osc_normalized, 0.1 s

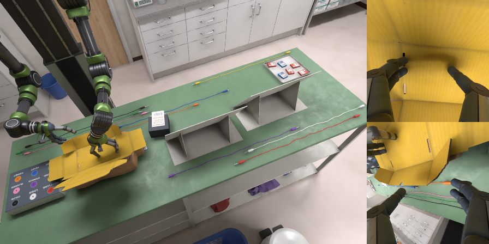R 430 -104 153, 15 55 -82, -20 -80 -57, 90, tips 0 -54 145, 12 53 147, -12 53 147. L 595 63 105, 12 1 -99, -6 -100 -1, 80, tips 0 49 145, 12 -47 147, -12 -49 146. Base. Camera 1289 301 1078, -57 17 -81, 41 91 -9

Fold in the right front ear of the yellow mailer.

[0.000, 0.000, 0.000, 0.000, 0.000, 0.000, -0.43, 0.000, 0.000, 0.000, 0.000, 0.000, 0.000, 0.000, 0.000, 0.000, 0.000, 0.000, 0.000, 0.000, 0.000, 0.000, -0.27, 0.000, 0.000, 0.000, 0.000, 0.000, 0.000, 0.000, 0.003, 0.007, 0.000, 0.000, 0.000]
